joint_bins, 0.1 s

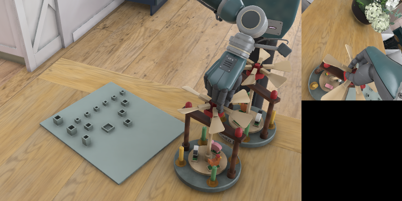R joints 121 19 -113 104 -101 79 -80, 547 7 250, -3 -4 -100, 95 -30 -1, 3, tips 16 34 124, 17 59 126, 6 45 63, -10 43 56, -22 41 51. Torso joints 639. Base. Camera 1322 144 869, -72 -32 -62, -40 92 0

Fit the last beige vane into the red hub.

128 128 128 128 128 128 128 14 128 127 128 128 129 128 128 128 128 128 128 128 128 128 128 128 128 128 128
